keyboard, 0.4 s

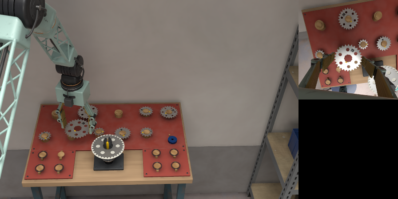R -283 1239 1248, 0 100 1, 97 1 -24, 116. Base. Camera 1343, 2 65 76, 100 -3 0

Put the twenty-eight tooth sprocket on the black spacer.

> d60 r54 s47 q18 x10
